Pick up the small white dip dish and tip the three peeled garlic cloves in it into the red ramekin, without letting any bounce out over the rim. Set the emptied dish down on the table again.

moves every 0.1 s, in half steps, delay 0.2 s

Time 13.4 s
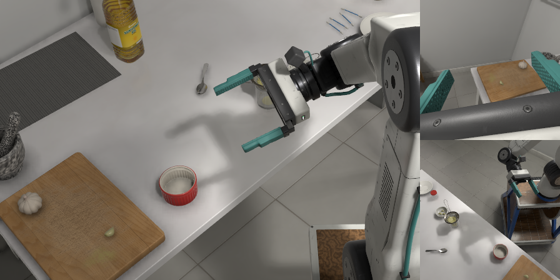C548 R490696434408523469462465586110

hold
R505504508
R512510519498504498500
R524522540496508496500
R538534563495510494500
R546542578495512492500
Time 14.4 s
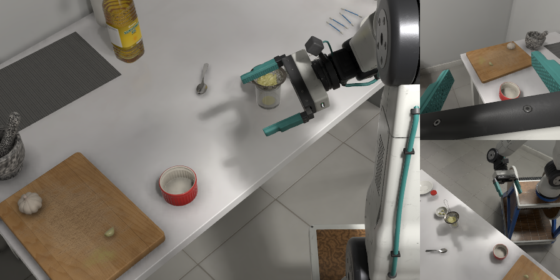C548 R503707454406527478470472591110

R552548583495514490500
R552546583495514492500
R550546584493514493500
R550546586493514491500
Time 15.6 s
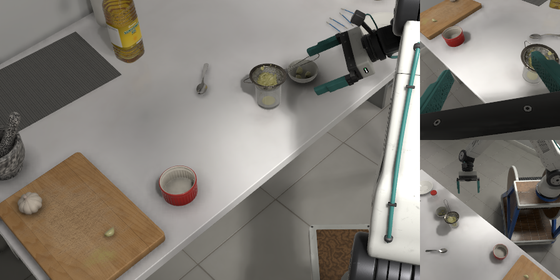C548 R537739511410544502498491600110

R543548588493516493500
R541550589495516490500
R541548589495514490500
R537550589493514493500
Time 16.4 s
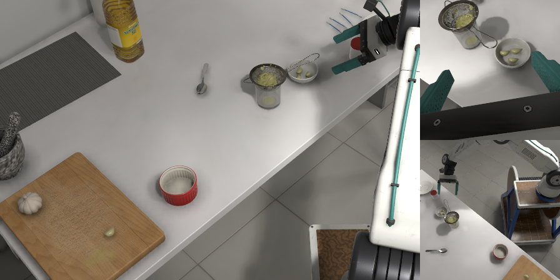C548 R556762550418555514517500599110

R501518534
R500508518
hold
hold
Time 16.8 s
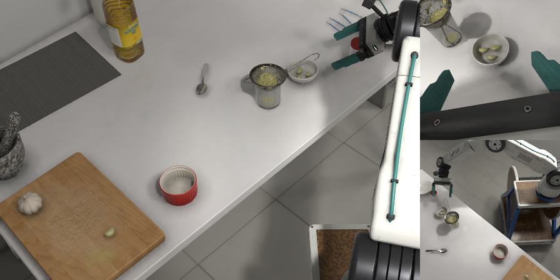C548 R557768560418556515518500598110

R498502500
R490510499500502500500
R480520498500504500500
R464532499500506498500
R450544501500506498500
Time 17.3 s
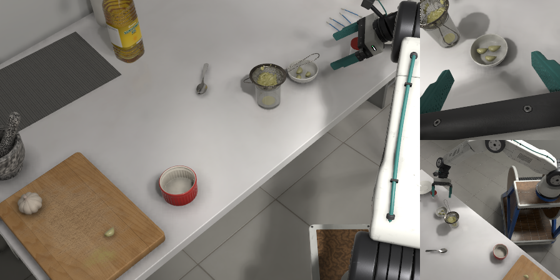C548 R556769560418556515519500598110

R444546503500506500500
R448542507
R451536509
R457530510
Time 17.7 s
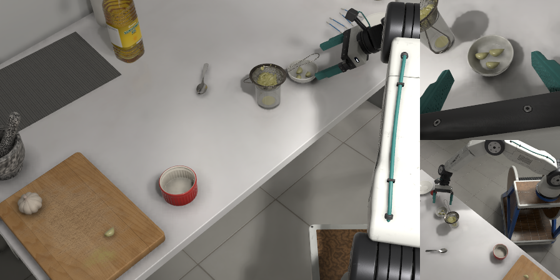C548 R546777560420556519523500597110

R465524507
R474518506
R482512504
R490508501
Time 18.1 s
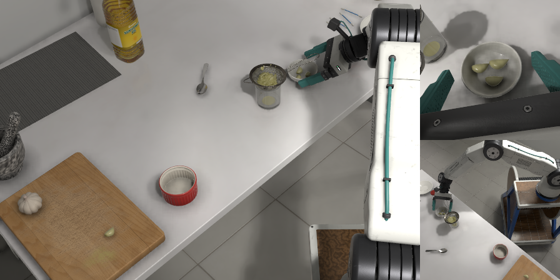C548 R536785562420556519523500597110

hold
hold
R500500500500500500460
R500500500500500500460
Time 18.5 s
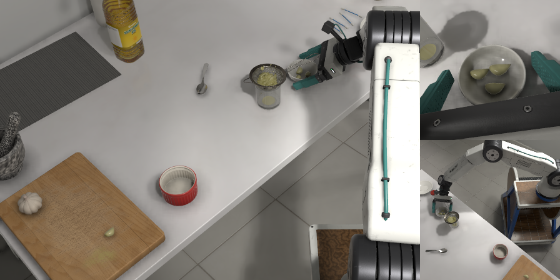C548 R534786563420556519523500597110

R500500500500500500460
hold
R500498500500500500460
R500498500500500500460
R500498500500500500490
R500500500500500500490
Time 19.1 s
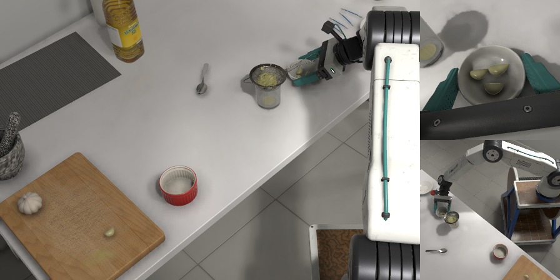C548 R534787563420556519523500597084

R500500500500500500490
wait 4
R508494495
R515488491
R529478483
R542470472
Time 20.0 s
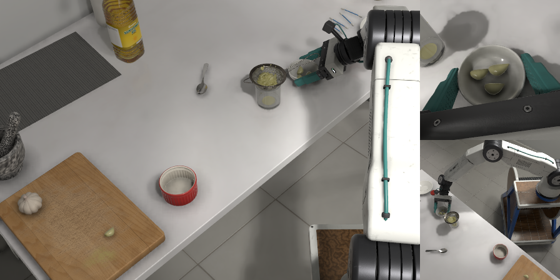C548 R535786562420556519523500597084

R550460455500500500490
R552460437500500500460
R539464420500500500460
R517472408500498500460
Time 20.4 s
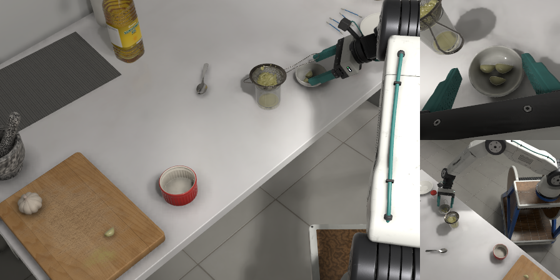C548 R544778554420556520524500597085

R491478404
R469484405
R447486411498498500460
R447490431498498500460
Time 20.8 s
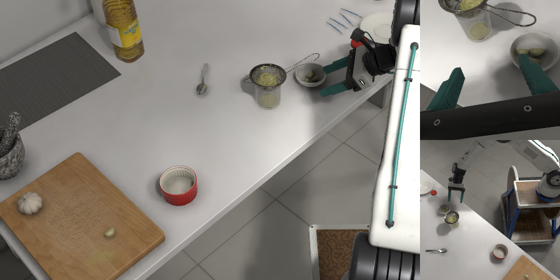C548 R546773534420556520524499597062

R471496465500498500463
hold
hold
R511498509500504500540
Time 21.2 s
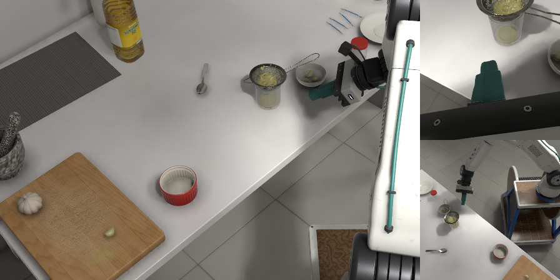C548 R538771522419556519523499597000

R524498520500508498540
R540496536498512496540
R553494553498516496540
R559494567498520496540
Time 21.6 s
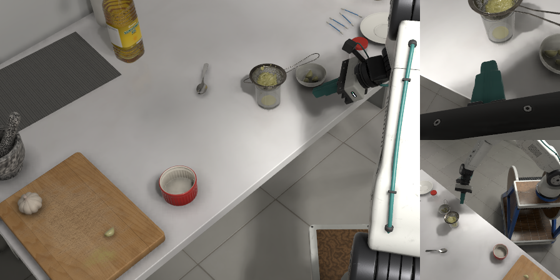C548 R541771525421557522527500596000

R553496575497522494540
R541494572497520494540
R530494563500516496540
R520496546500510498530
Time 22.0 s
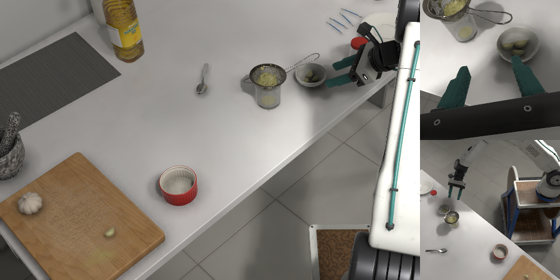C548 R553769541427560532541500591073

R513498527
R505500512
hold
hold
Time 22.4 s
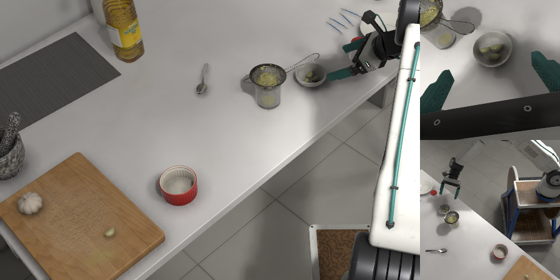C548 R557769549430561536546501589110

R492508505
R483520508
R471534515
R462542520502500500500
R456546520
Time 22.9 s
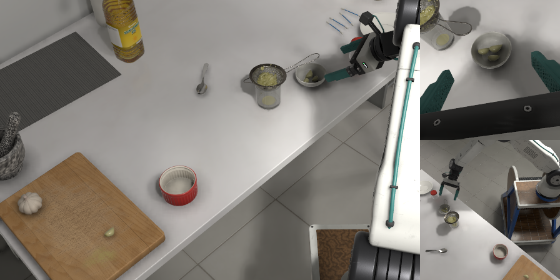C548 R556771550430561536546500589110

R458540520
R460534520
R465530517
R471522515
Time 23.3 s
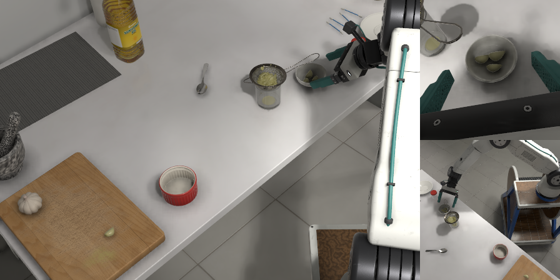C548 R546780555430561537546500589110

R479516512
R487510507
R492508505
R496504502
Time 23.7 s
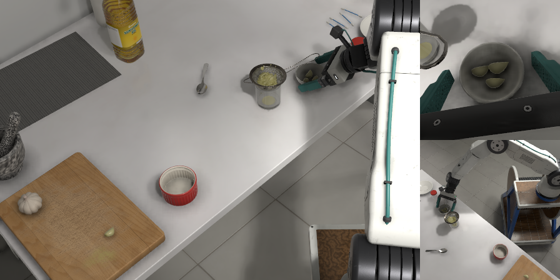C548 R540786558430561537546500589110

hold
hold
R500498500500500500460
R500498500500500500460
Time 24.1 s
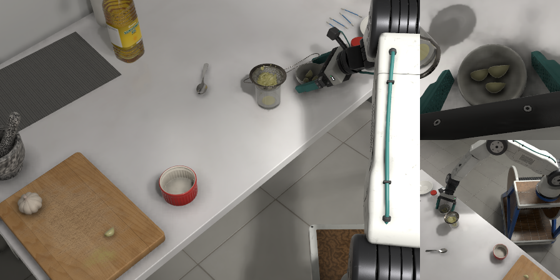C548 R539787559430561537546500589110

R500498500500500500460
R502500500500500500460
R500500500500500500490
R500500500500500500490
R500500500500500500490
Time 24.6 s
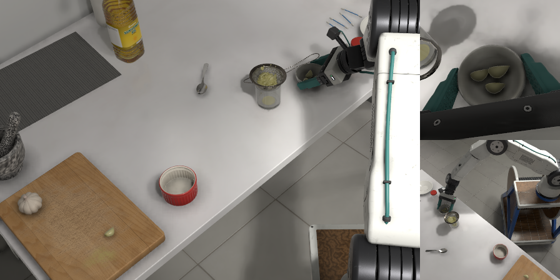C548 R539787559430561537546500589084

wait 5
R503494494
R507486485
R511472473
R512464457
R512458439
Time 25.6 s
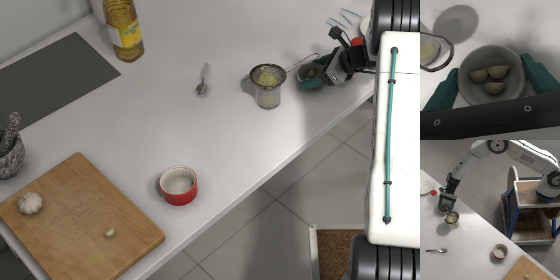C548 R540785557430561537546500589084

R507460421500498500500
R495466408500490500500
R483474403498484500500
R465478405498480500500
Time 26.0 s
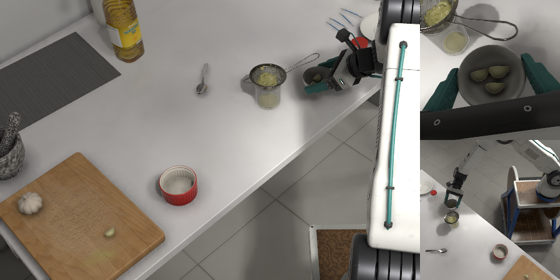C548 R542776542430561536545499589084

R449482408500476500500
R439486413500474500500
R434488418498474500500
R428490420498476500500
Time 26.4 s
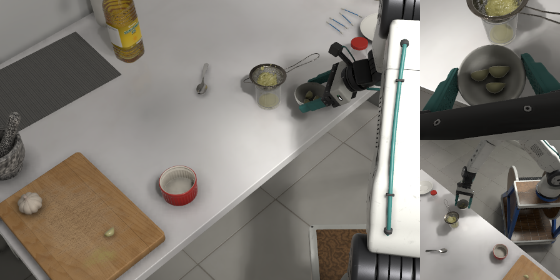C548 R533772521425561525531499595084

R425490425500476500500
R419490429500474500500
R417494434498474500500
R414494442500476502500
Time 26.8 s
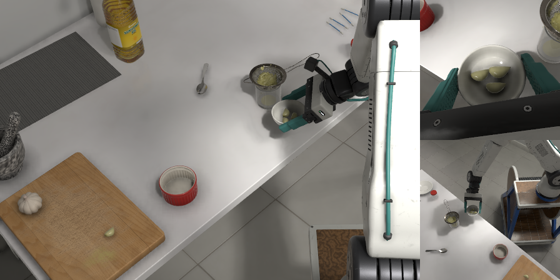C548 R517769504422562511513499599084

R411496448500476502500
R407496453500478500500
R408498461500478500500
R417498468500480500500
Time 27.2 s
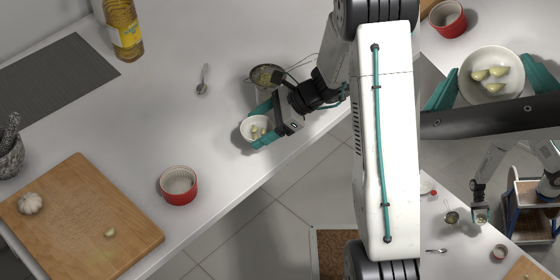C548 R497768491421562496494499600084

R427500477500482500500
R448500485500488502500
R471500491498492502500
R487500495
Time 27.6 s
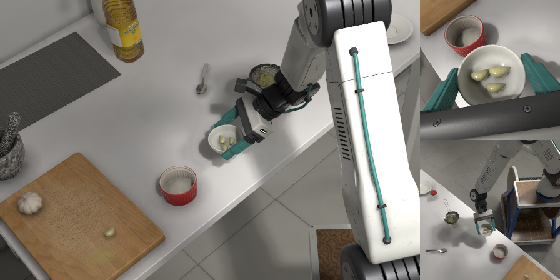C548 R479768485423562485480499598084

hold
R500498500
hold
hold
hold
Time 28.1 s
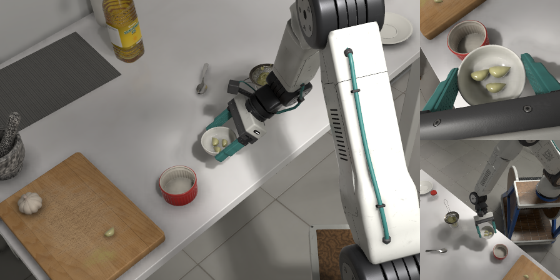C548 R477768484423561482478500597084

R496500496503498492500
R489502489508496483500
R478502480513492471500
R471504475518490458500
R469504473522488452500
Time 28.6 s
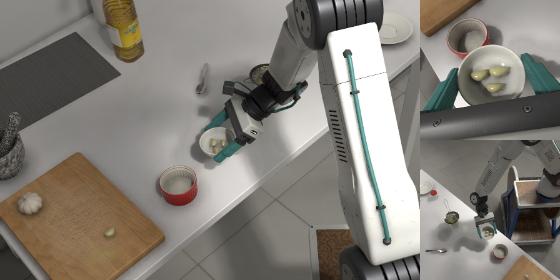C548 R475769483427567483476498597084

R469504473523488450500
R472504477525488451500
R474504482527486451500
R479506486527488451500
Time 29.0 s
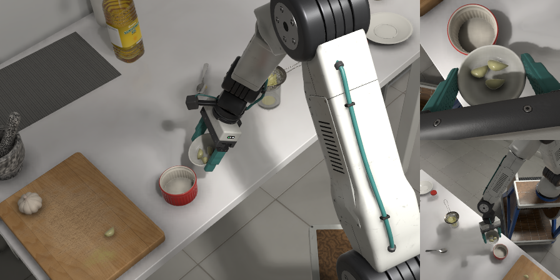C548 R469770477457589490466494594084

R481506490530488453500
R487504495528488457500
R492502499526490461500
R494502501527490465500
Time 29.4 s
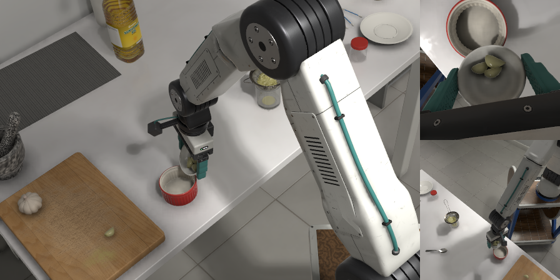C548 R464771473492599508453489588084

R494502501525490467500
R496502498521492470500
R496502498520494474500
R494500499520494476500
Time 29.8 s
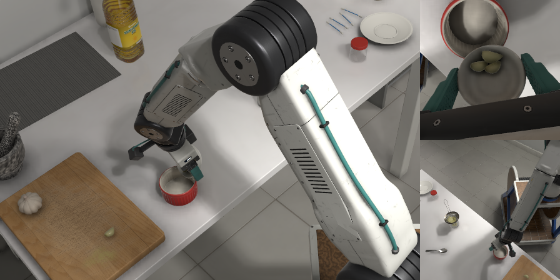C548 R462772473517595528443486581084

R494500497522492476500
R494498497522492476500
R494496497520494476500
R494496497522494476500
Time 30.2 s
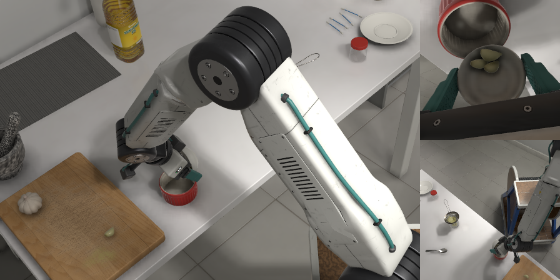C548 R460772473532584543436486575084

R493496495522492478500
R493496495520492480500
R496498496518494482500
R496498496515496487500
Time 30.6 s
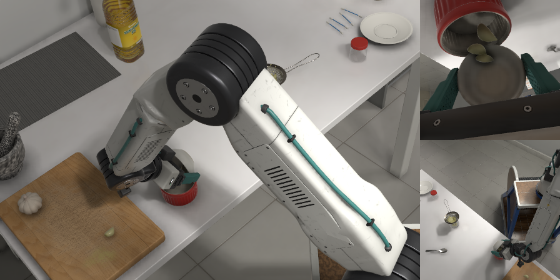C548 R459771472543569558429486569084

R498500498509498491500
hold
hold
hold
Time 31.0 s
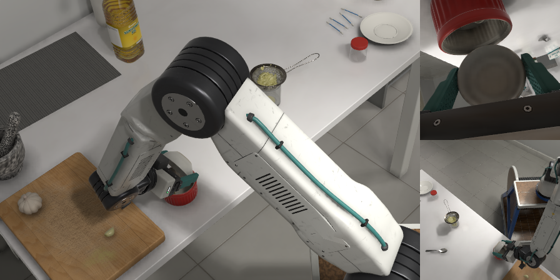C548 R458771471548557567425486565084

R499498506493504507500
R497498512483508516500
R498496522473514529500
R495496531462520542500
